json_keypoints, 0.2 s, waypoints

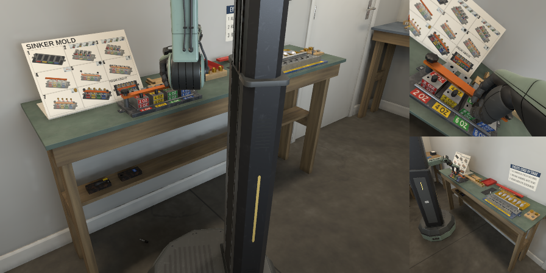R 132 -398 949, 1 -2 -100, 50 -87 2, 8, tips 20 41 149, 31 68 150, 9 68 150, -13 48 78. Base. Camera 126 900 1420, -9 -87 -49, -99 11 -1
{"arm": {"points": [130.6, -394.9, 1069.4, 125.1, -385.4, 949.1, 139.0, -409.6, 949.8], "thumb": [19.5, 41.3, 149.0], "index": [30.8, 68.3, 150.0], "middle": [8.5, 68.3, 149.8], "ring": [-13.3, 48.4, 77.9]}, "base": [0.0, 0.0, 0.000]}

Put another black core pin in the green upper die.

{"arm": {"points": [130.1, -394.9, 1055.4, 125.7, -386.6, 935.1, 138.3, -408.4, 935.8], "thumb": [19.8, 44.0, 148.2], "index": [30.5, 66.1, 149.8], "middle": [8.6, 68.0, 149.7], "ring": [-13.3, 48.3, 77.3]}}
